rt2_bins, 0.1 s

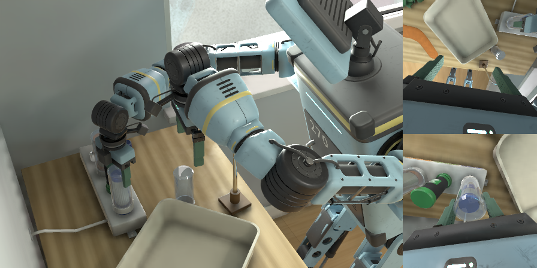R 609 -216 175, 0 0 -100, -44 90 0, 57. L 467 0 426, 0 0 -100, 0 -100 0, 110. Base. Camera 729 874 1201, -24 -73 -63, -95 32 -1

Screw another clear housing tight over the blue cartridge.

0 128 128 128 128 128 108 148 128 128 128 128 128 128 0 128 128 128
